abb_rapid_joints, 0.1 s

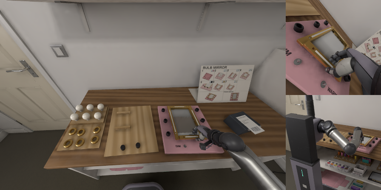R joints 126 123 50 136 -120 -62 23, 355 -322 54, 1 6 -100, 100 -3 1, 16, tips 13 24 104, 20 53 105, 5 53 105, -8 36 48. Torso joints 701. Base. Head -3 43. Camera 132 -7 600, 73 -4 -68, -5 -100 0
MoveAbsJ [126.2,123.4,49.9,136.0,-120.4,-61.6,23.1], vmax, fine, tool0;
g_MoveTo 16.3;
Set_thumb [12.7,24.3,104.3];
Set_index [20.5,53.2,105.4];
Set_middle [5.4,53.3,105.3];
Set_ring [-8.3,35.6,47.7];
Set_torso [701.3];
Set_base [0.0,0.0,0.0];
Set_head [-2.9,42.9];

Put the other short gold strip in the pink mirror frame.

MoveAbsJ [125.9,123.6,48.8,135.6,-121.2,-60.4,23.1], vmax, fine, tool0;
g_MoveTo 1.1;
Set_thumb [13.7,36.3,101.3];
Set_index [19.5,48.2,104.4];
Set_middle [4.4,48.3,103.3];
Set_ring [-8.3,35.2,49.2];
Set_base [0.0,0.1,0.0];
